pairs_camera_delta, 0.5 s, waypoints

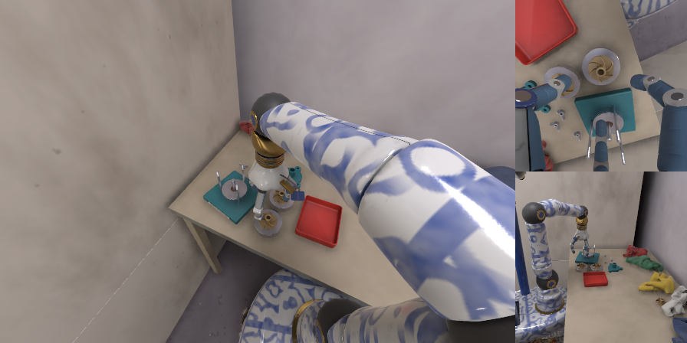R 25 75 506, 0 67 74, -99 10 -9, 85, tips 0 -51 147, 44 25 147, -43 25 147. Base. Camera 553, 0 -68 -73

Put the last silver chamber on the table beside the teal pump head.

position x=-51 y=-54 z=+17 rotation rx=+0.0 ry=+1.1 rz=+1.0 grip=+39 thumb thumb_x=+0 thumb_y=-20 thumb_z=+0 index index_x=+17 index_y=+10 index_z=+0 middle middle_x=-18 middle_y=+11 middle_z=+0
